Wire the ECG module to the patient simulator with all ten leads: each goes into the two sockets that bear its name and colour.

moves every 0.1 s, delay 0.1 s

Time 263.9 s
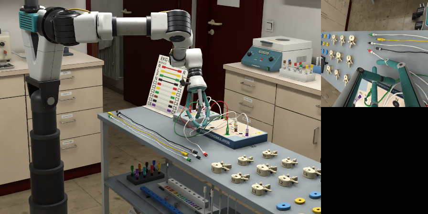C517 R546674737513582445481557580040t500553654i512507700m488507699e515567701

R500534476e499532495
R500529484e499527494
R500518492499500499500e499518498
R499509497e499508499
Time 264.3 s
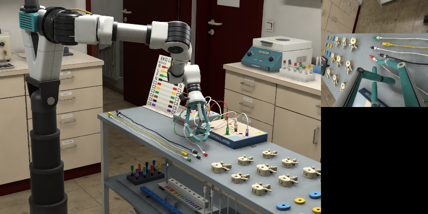C517 R546685730515579440481561577040t500553654i512507700m488507699e515576700

hold
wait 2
R499499500
hold
R499501498
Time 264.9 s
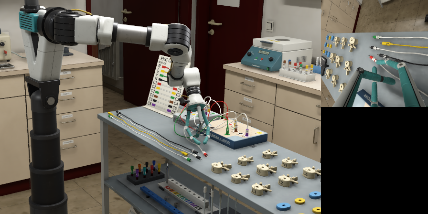C517 R547686730515579440481562576040t500553654i512507700m488507699e515576700

R500505495500499500500
R501509491
R501513488500498500500
R501513488
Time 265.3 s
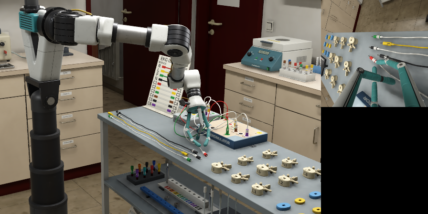C517 R547689727516579440480562576040t500553654i512507700m488507699e515578699

R501512491
R501510493501499500500e499512494
R500509495e498514492
R500507496e498513493
